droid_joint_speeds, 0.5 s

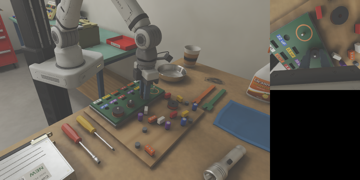R joints 19 31 101 0 48 -66, 572 -176 51, 0 0 -100, 73 -68 0, 25. Torso joints 500. Camera 743 -713 443, -30 77 -55, 92 38 2

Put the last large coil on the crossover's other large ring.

[0.00, -0.03, -0.01, 0.00, 0.04, 0.00, 0.66, 0.000]
